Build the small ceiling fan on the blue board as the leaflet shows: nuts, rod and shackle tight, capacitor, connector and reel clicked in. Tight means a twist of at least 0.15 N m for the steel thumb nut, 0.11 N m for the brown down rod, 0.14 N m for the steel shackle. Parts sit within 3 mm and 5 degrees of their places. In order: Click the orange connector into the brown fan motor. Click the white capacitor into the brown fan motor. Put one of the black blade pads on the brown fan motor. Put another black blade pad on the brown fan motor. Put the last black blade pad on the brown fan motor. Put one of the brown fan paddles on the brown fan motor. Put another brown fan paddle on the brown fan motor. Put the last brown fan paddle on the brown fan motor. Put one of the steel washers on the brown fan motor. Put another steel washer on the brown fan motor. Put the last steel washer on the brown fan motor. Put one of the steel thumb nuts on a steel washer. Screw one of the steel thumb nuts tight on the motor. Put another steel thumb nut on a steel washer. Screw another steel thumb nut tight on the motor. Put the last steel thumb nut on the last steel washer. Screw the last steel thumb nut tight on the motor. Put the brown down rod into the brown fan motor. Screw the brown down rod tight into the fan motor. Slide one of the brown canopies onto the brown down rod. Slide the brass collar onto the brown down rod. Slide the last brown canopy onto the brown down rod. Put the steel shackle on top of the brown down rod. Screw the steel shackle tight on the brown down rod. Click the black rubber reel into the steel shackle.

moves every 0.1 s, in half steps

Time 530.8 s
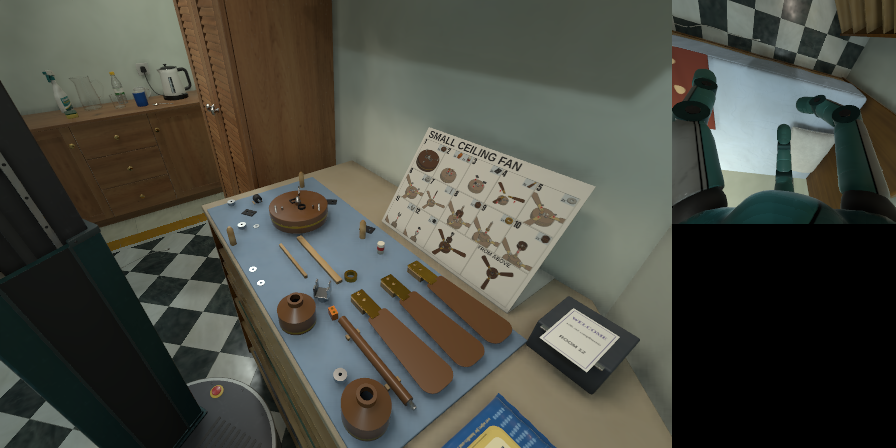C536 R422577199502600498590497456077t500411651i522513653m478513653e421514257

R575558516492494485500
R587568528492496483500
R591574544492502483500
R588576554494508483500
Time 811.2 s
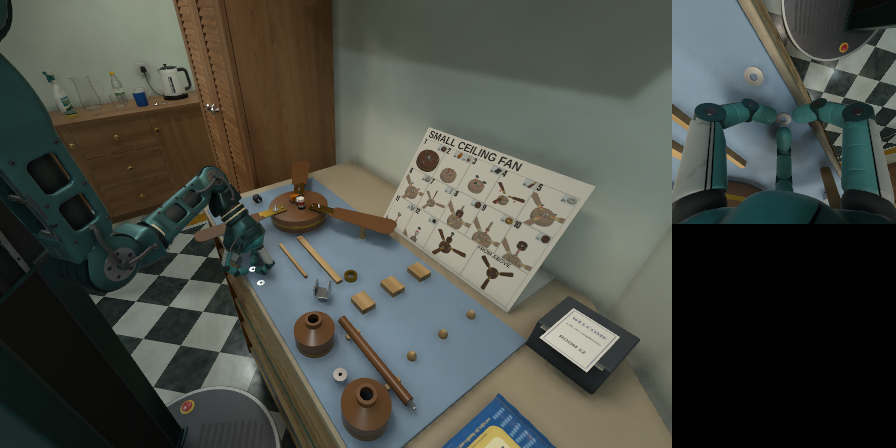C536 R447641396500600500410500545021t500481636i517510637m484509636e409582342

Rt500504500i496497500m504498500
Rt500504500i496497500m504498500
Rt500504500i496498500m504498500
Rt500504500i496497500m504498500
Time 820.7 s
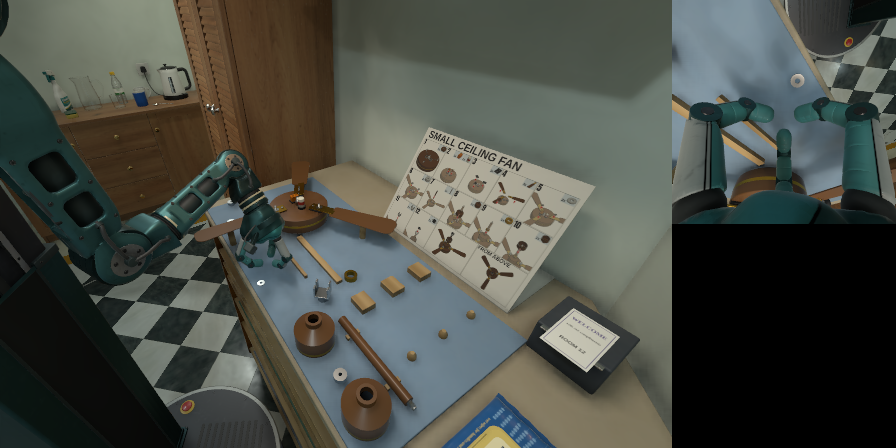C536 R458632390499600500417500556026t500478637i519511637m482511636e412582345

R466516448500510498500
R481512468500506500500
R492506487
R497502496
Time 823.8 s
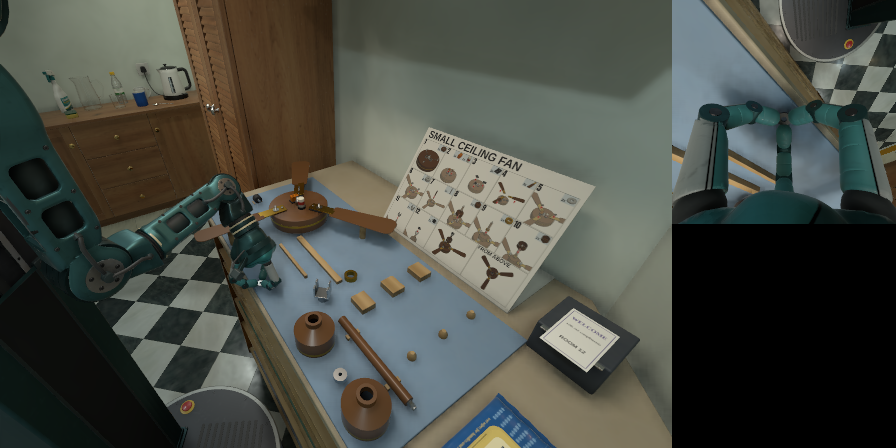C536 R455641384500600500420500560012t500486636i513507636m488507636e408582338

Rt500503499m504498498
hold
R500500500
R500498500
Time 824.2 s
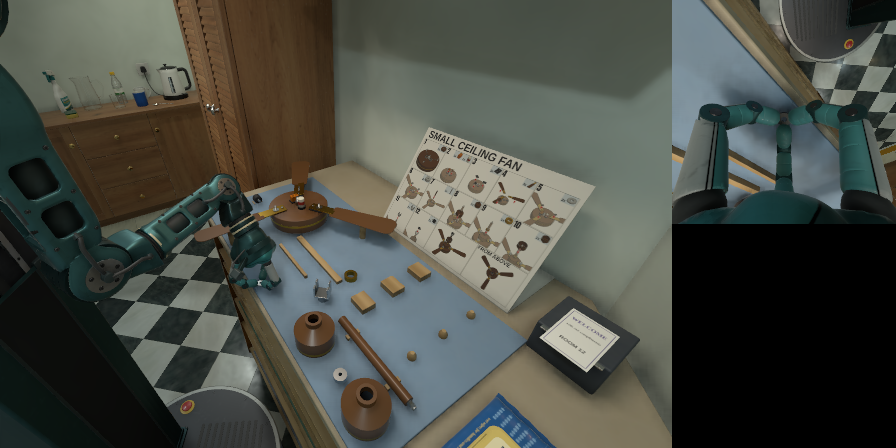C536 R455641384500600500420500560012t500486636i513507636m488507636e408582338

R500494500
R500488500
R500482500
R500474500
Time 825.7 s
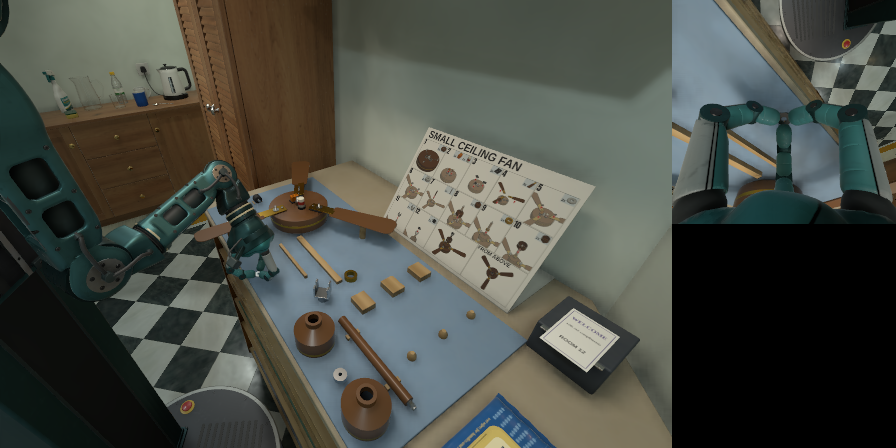C536 R455634385500600500420500560012t500486636i513507636m488507636e408582338

R506490531498500500500
R510482559494496501500
R516474583492492503500
R521466602491486507500
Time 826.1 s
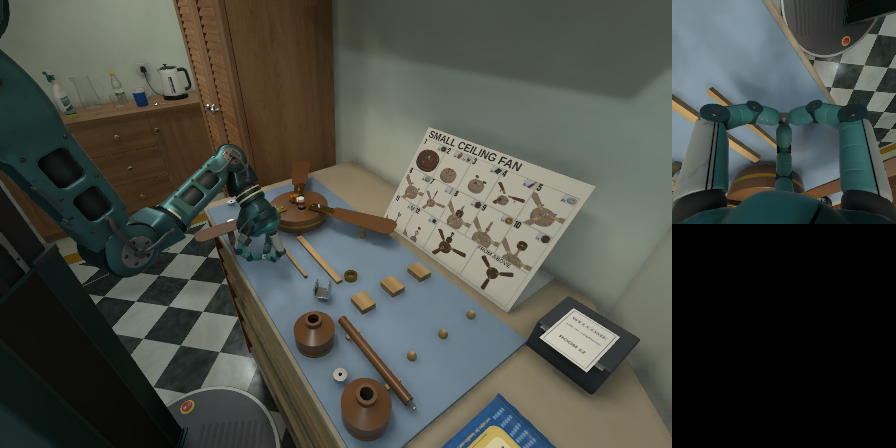C536 R457630396499600497418501558012t500486636i513507636m488507636e414581349

R522458612491480509500
R521454616493478509500
R518452615497478508500
R518448613499478506500
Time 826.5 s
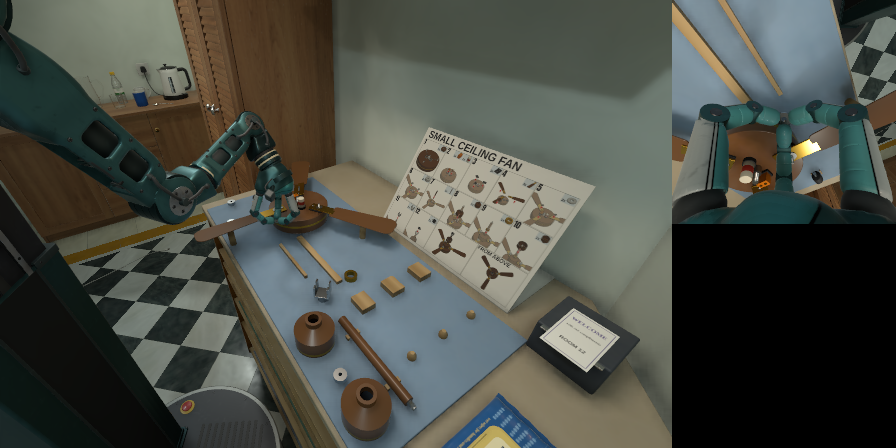C536 R462620423493599490410498543012t500486636i513507636m488507636e423573373

R518444611501478506500
R518442611503476504500
R518442611505474503500
R517442609506474499500
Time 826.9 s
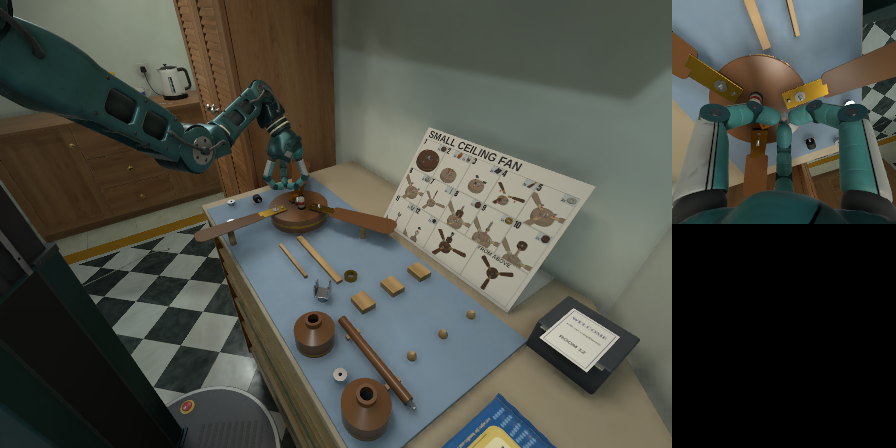C536 R465608447492599490403494526012t500486636i513507636m488507636e429558393

R519442606509476495500
R518446596513480492500
R518454582515486492500
R514468559513492492500
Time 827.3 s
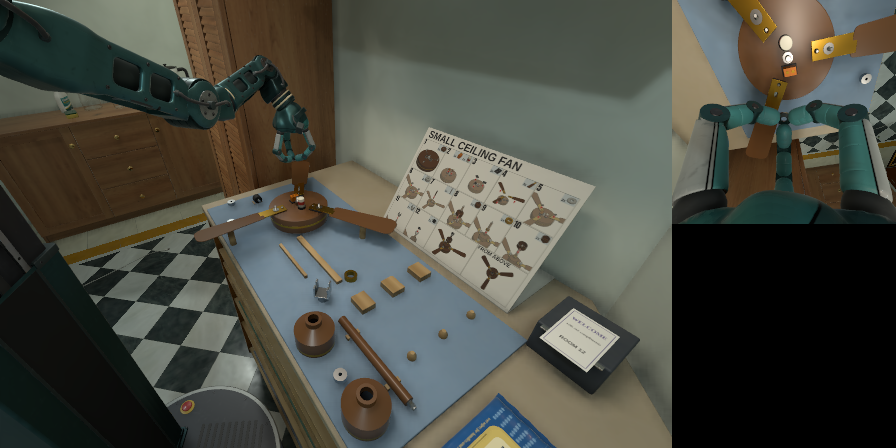C536 R469597466498600497401498512012t500486636i513507636m488507636e432541407

R509480537509498493500
R505490518
hold
hold
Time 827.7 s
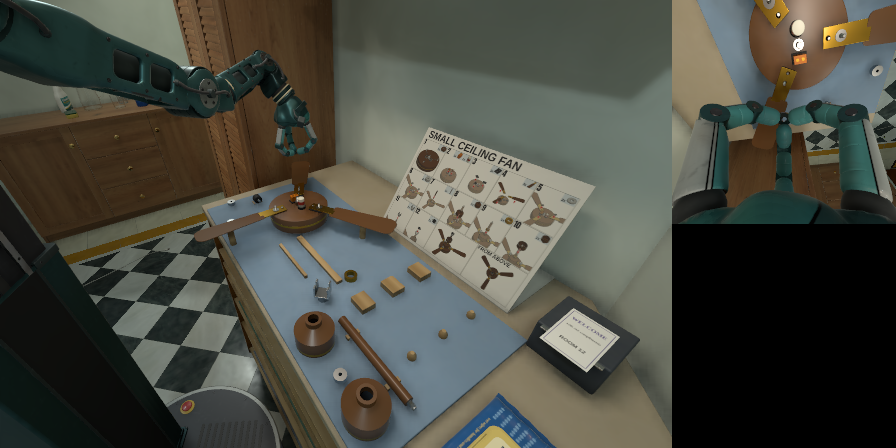C536 R470595470500600500401500512012t500486636i513507636m488507636e432537409

R500502498
R500510500e500512498
R500522500e500524498
R500536500e500538498
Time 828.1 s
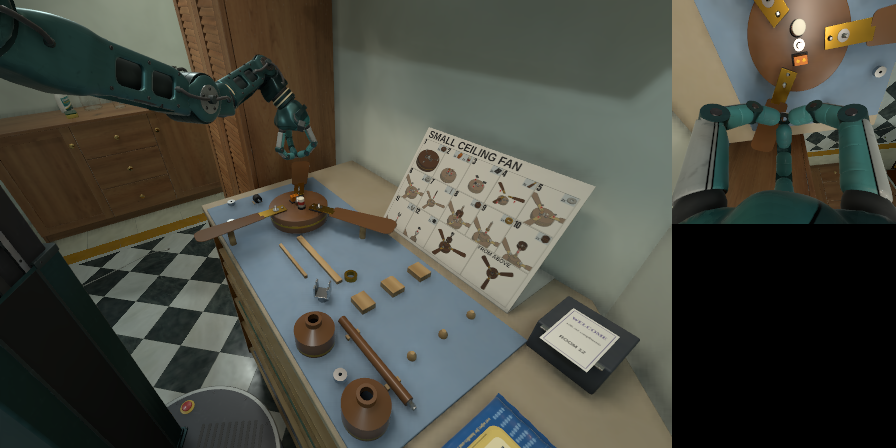C536 R470598470500600500401500512012t500486636i513507636m488507636e432539409

R500548500e500546498
R500560500e500548500
R500558500e500546500
R500548500e500546500
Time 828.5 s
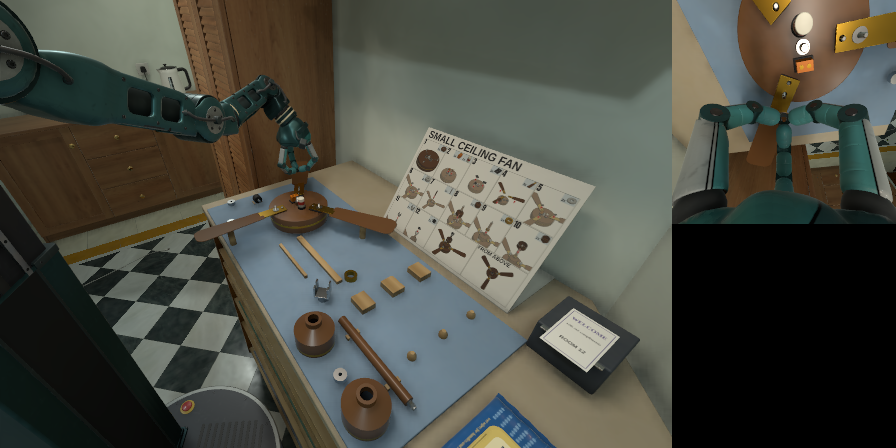C536 R470609470500600500401500512012t500486636i513507636m488507636e432549409

R500544500t500503497i497497498m504497497e500546498
R500542500e500546498
R500540500e500546498
R500532500e500548498
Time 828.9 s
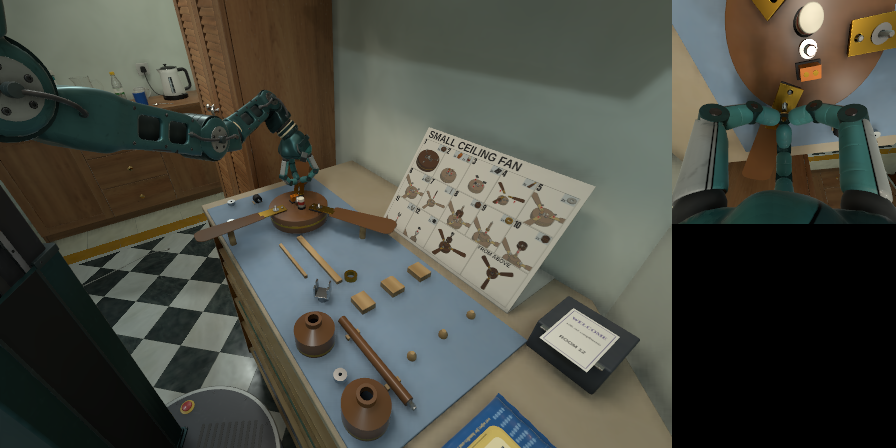C536 R470619470500600500401500512012t500486636i513507636m488507636e432559409

R500520500e500530498
hold
hold
R500500498
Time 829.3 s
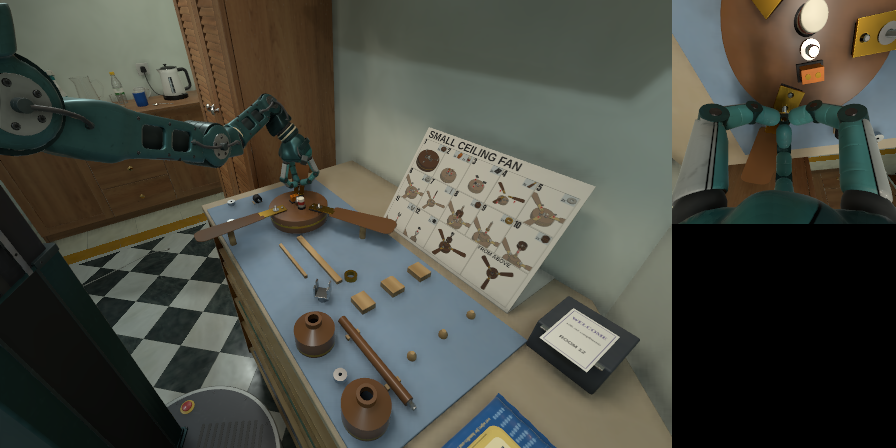C536 R470621470500600500401500512012t500486636i513507636m488507636e432563409

hold
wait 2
R500502498
hold
hold
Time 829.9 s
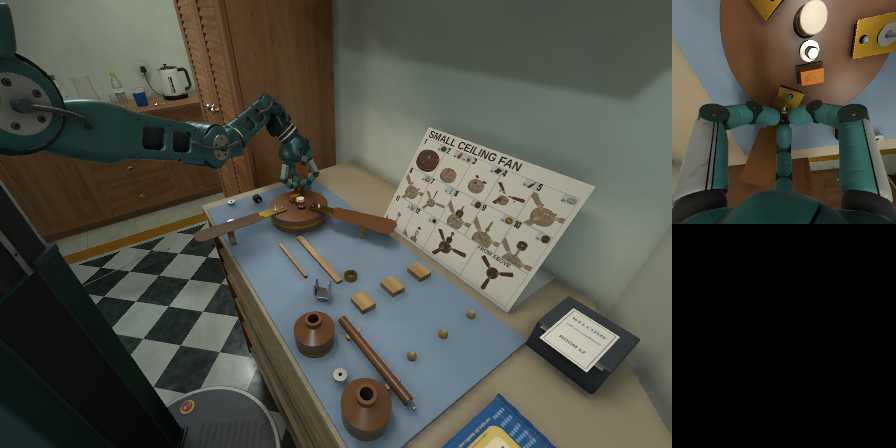C536 R470621470500600500401500512012t500486636i513507636m488507636e432563409

hold
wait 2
R500504500t500503499i497497498m504497497
R500508498i497497498m504497497
R500510498i497497498m504497497
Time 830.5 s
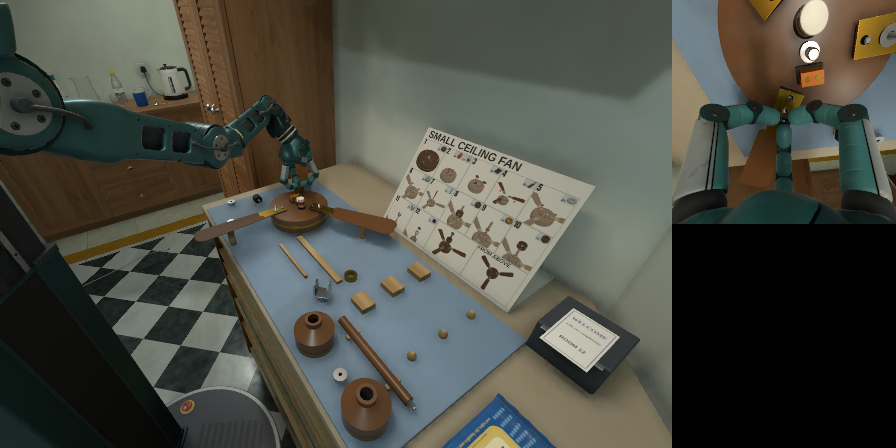C536 R470622469500600500401500512012t500486636i513507636m488507636e432563409

R502510500i497497498m504497497
R502508500i497497498m504497497
R500506500i497497498m504497497
Ri497497498m504497497
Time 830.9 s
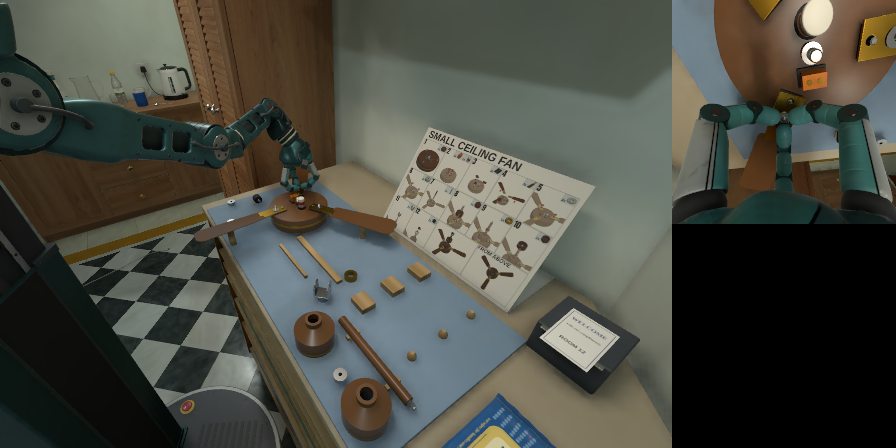C536 R470624469500600500401500512012t500486636i513507636m488507636e432563409

Ri497497498m504497497
Ri497497498m504497497
Ri497497498m504497497
Ri497497498m504497497
Ri497497498m504497497
Ri497497498m504497497
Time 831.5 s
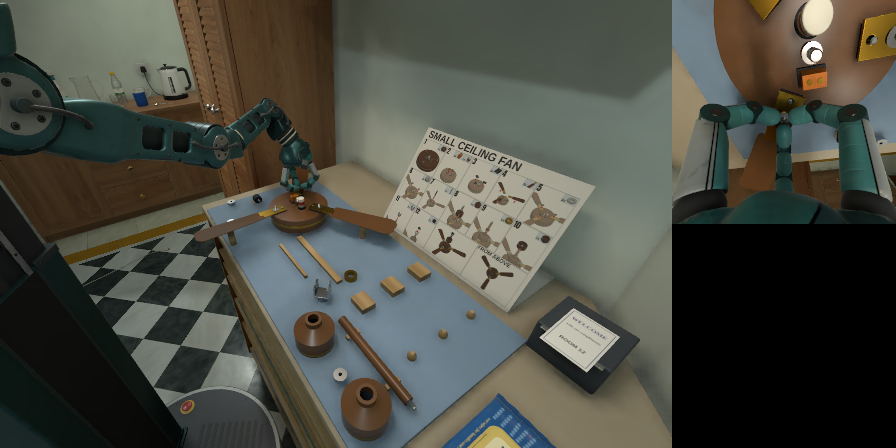C536 R470624469500600500401500512012t500486636i513507637m488507636e432563409

Ri497497498m504497497
Ri497497497m504497497
R500504500i497497497m504497497
R500510500i497496497m504497497
R500512500i497497498m504497497
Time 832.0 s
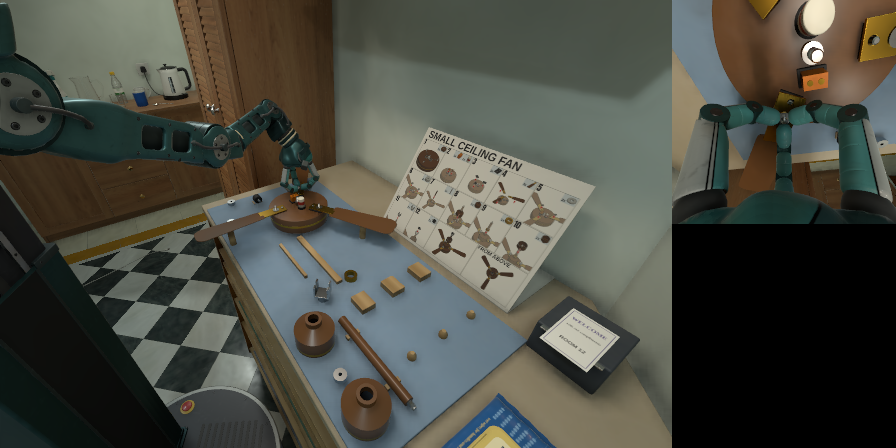C536 R470625469500600500401500512012t500486636i513507636m488507636e432563409

R500512498i497496498m504497497
Rt500503498i497496498m504497497
Ri497496498m504497497
Ri497496498m504497497
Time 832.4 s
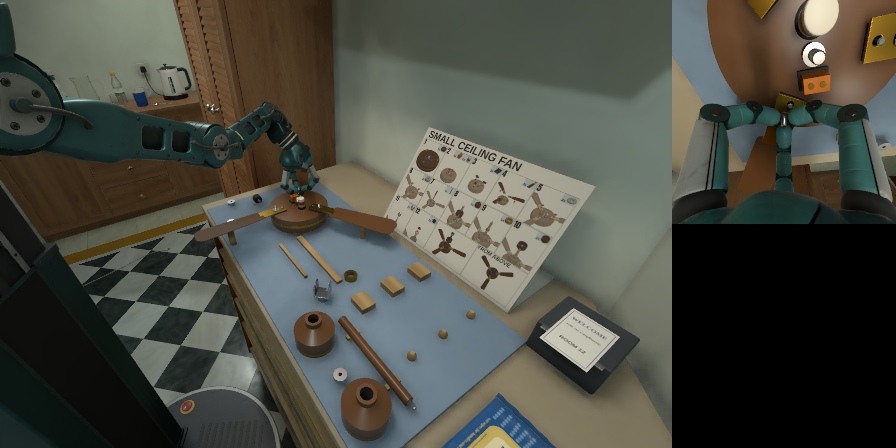C536 R470626469500600500401500512012t500486636i513507637m488507636e432563409

Ri497496498m504497497
Rt500502498i498497498m503498498
Rt500501499i499499499m501499499
Rt500499500i501500500m499500500
Rt500498500i501501500m499501500
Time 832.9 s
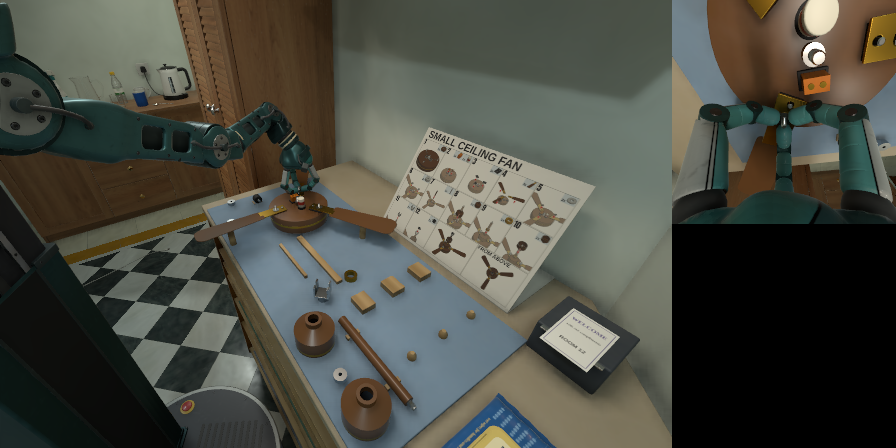C536 R470626469500600500401500512012t500486636i513507636m488507636e432563409

Rt500497500i502501500m498501500
Rt500497500i503502500m497502500
Rt500494501i506503501m494504501
Rt500494501i506504501m493504501
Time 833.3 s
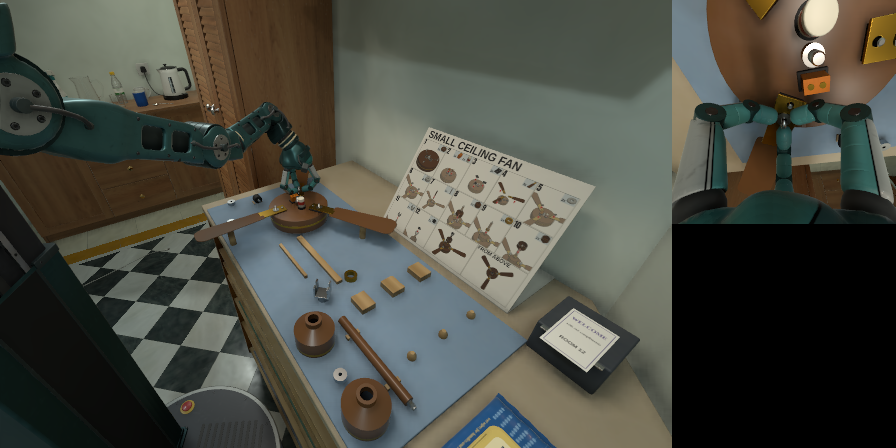C536 R470626469500600500401500512019t500482636i515509636m485509636e432563409

Rt500495501i506503501m494504501
Rt500496501
Rt500498500
Rt500501500
hold
Rt500502500
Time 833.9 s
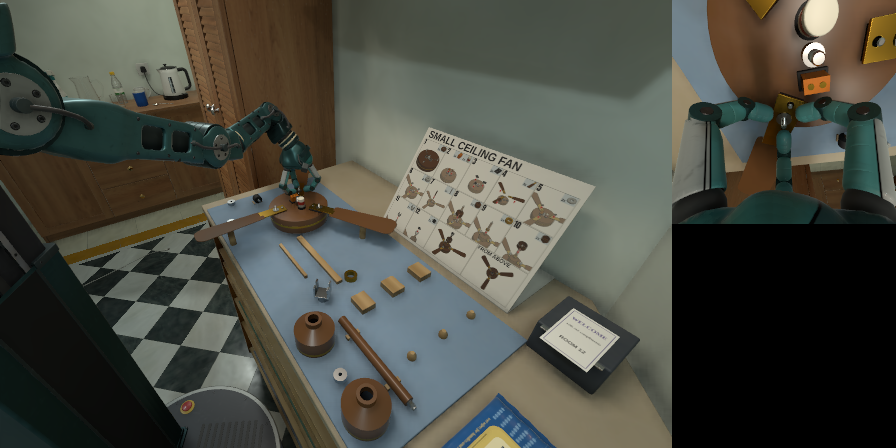C536 R470626469500600500401500512029t500478637i520512636m480512636e432563409

Ri500500501m500500501
Ri499499501
R500496500t500502499i498499499m502499499
R500490500t500504497i496497497m504497497
R500476502t500504498m505497497
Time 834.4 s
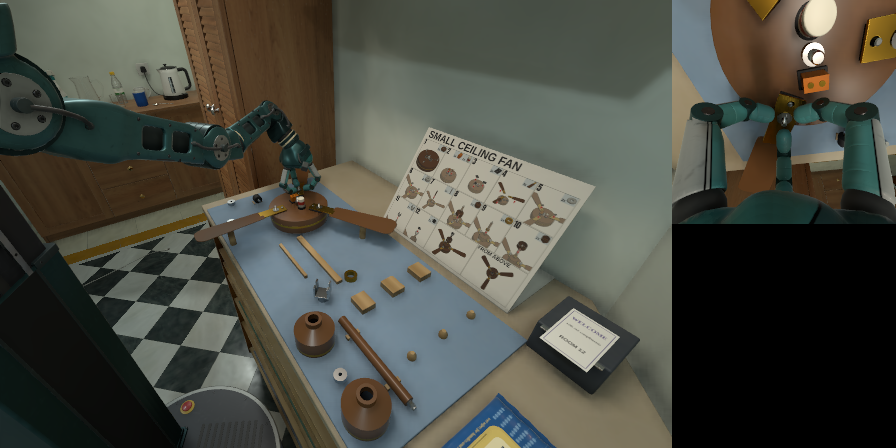C536 R470625469500600500401500512023t500480635i518510635m483510635e432563409

R500466500500498502500t500499500i500500501m500500501
R500468500t500498502
R500478498500500500500
R500488500
